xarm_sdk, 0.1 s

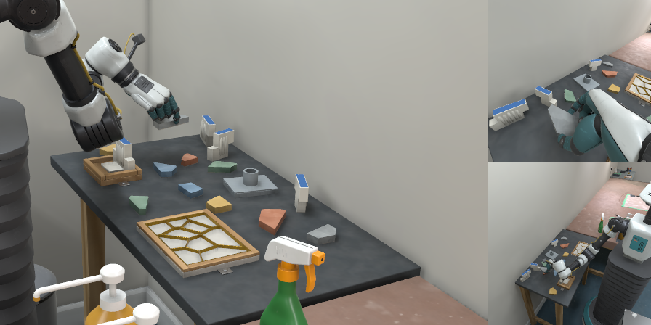R 396 -521 117, 31 -38 -87, -78 -63 0, 26, tips 15 19 124, 15 76 126, 6 45 64, -10 42 58, -22 41 52. Camera -1545 -118 764, 89 -28 -36, -29 -96 4
arm.set_servo_cartesian([396.0, -521.5, 116.5, -179.9, -29.5, -51.4])
arm.set_gripper_position(231)
arm.move_thumb(14.6, 19.0, 124.4)
arm.move_index(14.7, 75.5, 125.6)
arm.move_middle(6.2, 44.8, 64.1)
arm.move_ring(-9.7, 41.7, 57.7)
arm.move_little(-21.7, 41.0, 51.8)

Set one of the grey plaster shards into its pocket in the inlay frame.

arm.set_servo_cartesian([384.1, -511.7, 124.0, -179.8, -29.5, -47.0])
arm.set_gripper_position(94)
arm.move_thumb(15.4, 26.3, 123.4)
arm.move_index(16.1, 69.2, 124.7)
arm.move_middle(6.2, 44.9, 64.1)
arm.move_ring(-9.8, 41.8, 57.6)
arm.move_little(-21.4, 41.1, 51.7)
